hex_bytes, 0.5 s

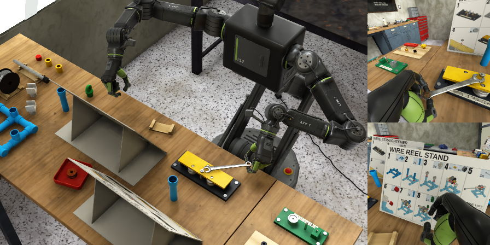R -257 1351 1411, 39 86 -34, -63 -1 -78, 8, tips 18 31 107, 18 63 108, 7 44 74, -10 40 66, -22 39 59. L 201 1457 1132, -50 86 -9, -10 4 99, 5, tips 18 -33 106, 19 -61 108, 6 -46 62, -10 -44 55, -22 -42 51. Base. Camera 1497, -1 73 68, 100 2 0

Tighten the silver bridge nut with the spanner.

800800800800800800EC380080080080080080080080080080080080080080080084F7E7837800800800FFF7F47FD8017FF80C7FA800800800800800800800800800800800800
